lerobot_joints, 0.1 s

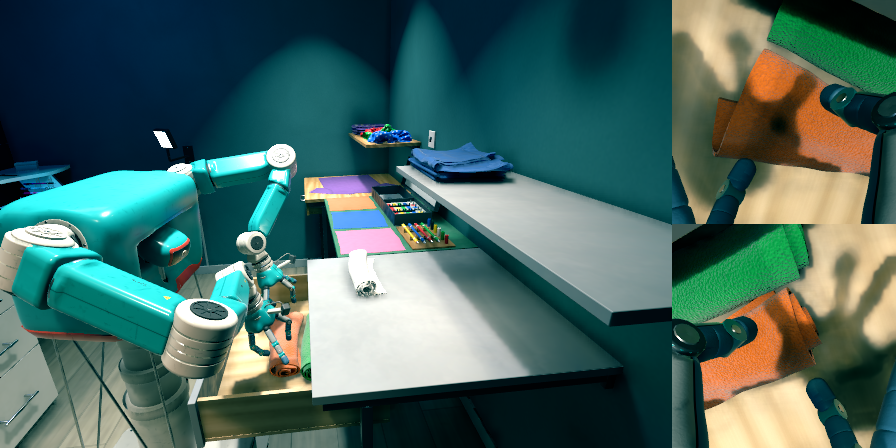R joints 72 30 -86 118 44 -83 -101, 384 -48 713, 37 8 -93, -82 -45 -37, 49, tips 0 -31 123, 95 0 110, 0 31 123, -94 0 111. L joints 100 39 -123 131 -138 60 115, 363 157 711, 37 -1 -93, 89 -30 35, 62, tips 0 38 123, 96 0 108, 0 -37 123, -96 0 108. Torso joints 335. Base. Camera 581 -790 1298, -4 94 -33, 100 3 -3
{"right_j1.pos": 72.0, "right_j2.pos": 30.4, "right_j3.pos": -86.3, "right_j4.pos": 117.7, "right_j5.pos": 43.6, "right_j6.pos": -83.0, "right_j7.pos": -101.0, "right_grip.pos": 39, "right_thumb_x.pos": 0.0, "right_thumb_y.pos": -30.9, "right_thumb_z.pos": 122.7, "right_index_x.pos": 95.2, "right_index_y.pos": 0.0, "right_index_z.pos": 109.6, "right_middle_x.pos": 0.0, "right_middle_y.pos": 31.2, "right_middle_z.pos": 122.9, "right_ring_x.pos": -94.0, "right_ring_y.pos": 0.0, "right_ring_z.pos": 110.5, "left_j1.pos": 100.4, "left_j2.pos": 38.7, "left_j3.pos": -123.3, "left_j4.pos": 131.2, "left_j5.pos": -138.4, "left_j6.pos": 59.7, "left_j7.pos": 114.5, "left_grip.pos": 49, "left_thumb_x.pos": 0.0, "left_thumb_y.pos": 38.1, "left_thumb_z.pos": 123.1, "left_index_x.pos": 96.4, "left_index_y.pos": 0.0, "left_index_z.pos": 108.3, "left_middle_x.pos": 0.0, "left_middle_y.pos": -37.2, "left_middle_z.pos": 123.5, "left_ring_x.pos": -96.2, "left_ring_y.pos": 0.0, "left_ring_z.pos": 108.3, "t1.pos": 334.8, "forward.pos": 0.0, "left.pos": 0.0, "turn_left.pos": 0.0}

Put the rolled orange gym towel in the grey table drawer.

{"right_j1.pos": 70.9, "right_j2.pos": 29.1, "right_j3.pos": -87.7, "right_j4.pos": 115.7, "right_j5.pos": 41.9, "right_j6.pos": -81.3, "right_j7.pos": -101.8, "right_grip.pos": 30, "right_thumb_x.pos": 0.0, "right_thumb_y.pos": -30.9, "right_thumb_z.pos": 123.7, "right_index_x.pos": 96.2, "right_index_y.pos": 0.0, "right_index_z.pos": 108.6, "right_middle_x.pos": 0.0, "right_middle_y.pos": 30.2, "right_middle_z.pos": 123.0, "right_ring_x.pos": -97.0, "right_ring_y.pos": 0.0, "right_ring_z.pos": 107.5, "left_j1.pos": 98.5, "left_j2.pos": 37.4, "left_j3.pos": -124.9, "left_j4.pos": 129.9, "left_j5.pos": -142.6, "left_j6.pos": 59.1, "left_j7.pos": 114.5, "left_grip.pos": 35, "left_thumb_x.pos": 0.0, "left_thumb_y.pos": 27.1, "left_thumb_z.pos": 121.1, "left_index_x.pos": 94.4, "left_index_y.pos": 0.0, "left_index_z.pos": 110.3, "left_middle_x.pos": 0.0, "left_middle_y.pos": -22.2, "left_middle_z.pos": 119.5, "left_ring_x.pos": -94.2, "left_ring_y.pos": 0.0, "left_ring_z.pos": 110.3, "t1.pos": 334.7, "forward.pos": 0.0, "left.pos": 0.0, "turn_left.pos": 0.0}
